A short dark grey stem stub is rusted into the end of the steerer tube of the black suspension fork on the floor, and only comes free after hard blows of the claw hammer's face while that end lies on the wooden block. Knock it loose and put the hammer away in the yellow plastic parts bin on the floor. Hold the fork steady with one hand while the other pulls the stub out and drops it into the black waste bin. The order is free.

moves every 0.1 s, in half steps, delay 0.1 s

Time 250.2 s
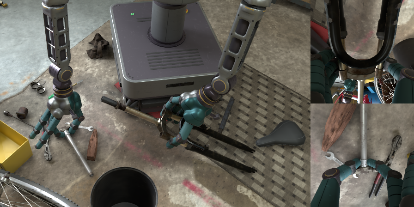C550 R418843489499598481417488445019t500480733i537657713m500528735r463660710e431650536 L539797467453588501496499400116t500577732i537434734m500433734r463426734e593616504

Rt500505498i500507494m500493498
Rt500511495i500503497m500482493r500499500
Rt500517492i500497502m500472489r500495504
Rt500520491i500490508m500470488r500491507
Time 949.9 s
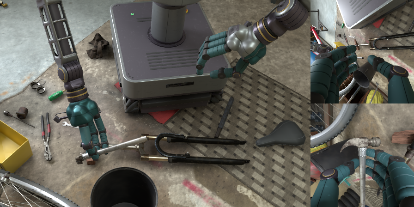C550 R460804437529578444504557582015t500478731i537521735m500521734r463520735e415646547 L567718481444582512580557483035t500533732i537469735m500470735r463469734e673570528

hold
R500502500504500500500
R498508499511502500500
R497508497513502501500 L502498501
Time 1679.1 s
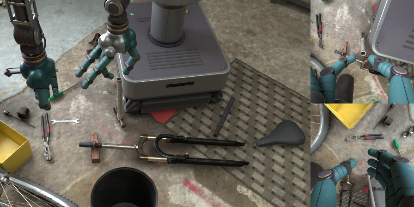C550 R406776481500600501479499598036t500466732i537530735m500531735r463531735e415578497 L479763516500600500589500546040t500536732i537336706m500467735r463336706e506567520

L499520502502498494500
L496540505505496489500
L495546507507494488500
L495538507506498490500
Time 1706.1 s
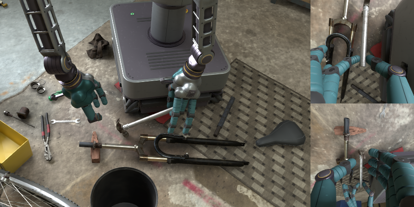C550 R460793483533593517479490597040t500464732i537532735m500533735r463533735e414609510 L542805501475597495479500598015t500526731i537375732m500482733r463375732e551610506

R591538509502502484500
R588546519503502488500
R579552524500502494500
R570556529499502497500
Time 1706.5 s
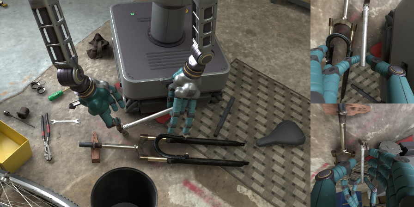C550 R479801485543588521479487597040t500464732i537532735m500533735r463533735e421626515 L542805501475597495479500598015t500526731i537375732m500482733r463375732e551610506

R558552526
R548546524
R537536520
R528526516
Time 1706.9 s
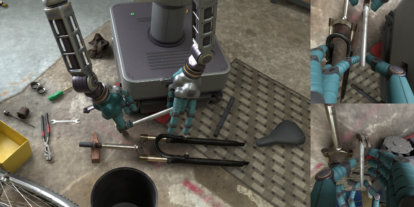C550 R492812491545587521479487597040t500464732i537532735m500533735r463533735e430637518 L542805501475597495479500598015t500526731i537375732m500482733r463375732e551610506

R514512508 Lt500482493i500501500m500525490r500501500
R505502504
hold
hold
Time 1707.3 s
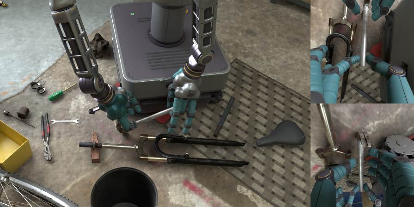C550 R495816493545587520479488597040t500464732i537532735m500533735r463533735e433640519 L542805501475597495479500598015t500525731i537376732m500482733r463376732e551610506

R506508502t500501500i500499500m500499500r500499500
R513520505t500504499i500497499m500497499r500497499
R520528510t500501500i500499500m500499500r500499500e539534511
R520530510e540532512
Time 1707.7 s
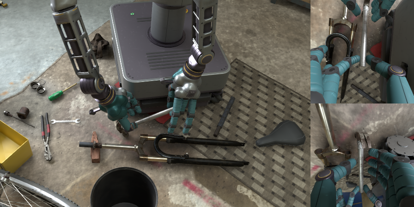C550 R496819493545587520479488597039t500465732i537532735m500532735r463532735e435643519 L542805501475597495479500598015t500525731i537376732m500482734r463376732e551610506

R518528509i500501500e537530511
R515522506e529524510
R509512504e519516506
R504506502e512508503
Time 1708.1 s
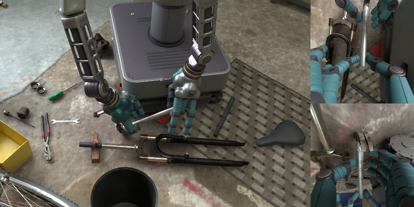C550 R500825495545587521479488597038t500466731i537532735m500532735r463532735e442649522 L542805502475597495479500598015t500525731i537376732m500482734r463376732e551610506

R504502502
hold
hold
hold
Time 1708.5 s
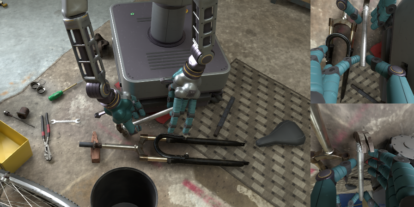C550 R501826495545587520479488597038t500466731i537532734m500532735r463532735e443650522 L542805501475597495479500598015t500525731i537376732m500482734r463376732e551610506

hold
Rt500502500i500498500m500497500r500497500
Rt500504500i500495500m500495500r500495500
Rm500495500r500495500
Rt500504500i500495500m500495500r500495500
Rt500504500i500495500m500495500r500495500
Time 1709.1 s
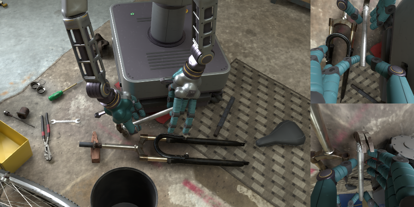C550 R501826495545587520479488597031t500468731i537528734m500528735r463528735e443649522 L542805501475597495479500598015t500525731i537376732m500482734r463376732e551610506

Rt500499500i500495500m500495500r500495500
Ri500495500m500495500r500495500
Rt500498500i500495500m500495500r500495500
Ri500495500m500495500r500495500
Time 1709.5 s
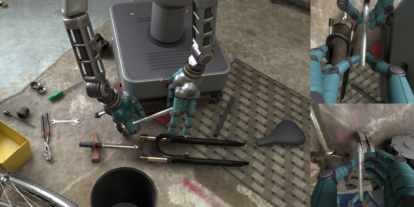C550 R501826495545587520479488597025t500469732i537523734m500522735r463522735e443649522 L542805501475597495479500598015t500525731i537376732m500482734r463376732e551610506

Ri500495500m500494500r500495500
Ri500495500m500494500r500495500
Ri500495500m500494500r500495500
Ri500495500m500500499r500494500
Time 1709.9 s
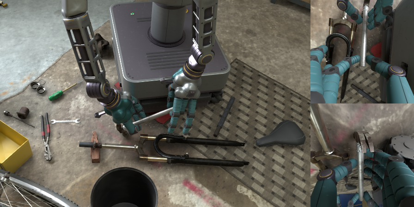C550 R501826495545587520479488597020t500468732i537517735m500516735r463517735e443649522 L542805501475597495479500598015t500525731i537376732m500482734r463376732e551610506

Rt500503499i500499499m500497499r500498499
Rt500511497i500496498m500494498r500496498
Rt500518494i500493497m500490497r500493496
Rt500519493i500491496m500489496r500491496
Rt500519493i500490496m500489495r500490495
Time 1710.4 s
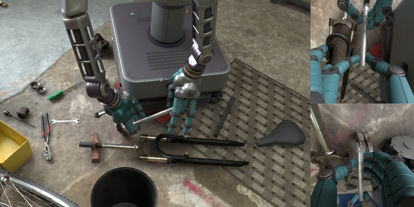C550 R501826495545587520479488597016t500470731i537515734m500514735r463515735e443650522 L542805501475597495479500598015t500525731i537376732m500481734r463376732e551610506

Rr500490496
hold
Rm500489496
hold
R498490499499500502500
R494484498498500506500 L498494499
R490472494497500512500 L494492498
